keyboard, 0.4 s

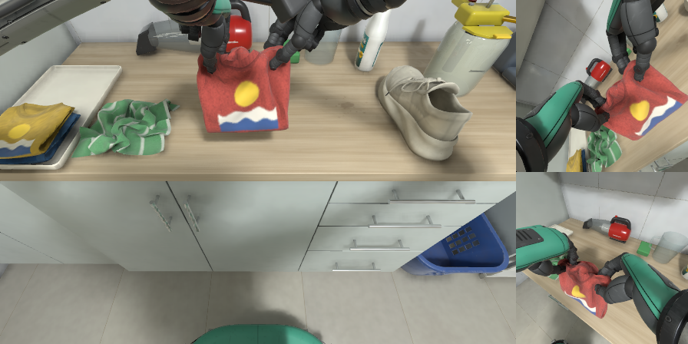R 27 207 384, -55 82 -16, -23 3 97, 4, tips 16 40 123, 23 59 125, 7 59 125, -10 43 56, -22 41 51. L -76 210 382, -20 96 20, -16 17 -97, 1, tips 17 -41 123, 24 -57 126, 7 -56 124, -10 -43 56, -22 -41 51. Base. Head 0 46. Camera 1293, 0 80 61, 100 0 0

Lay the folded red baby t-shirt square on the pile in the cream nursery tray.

R> x4 L> x1 B 27 67 6.8
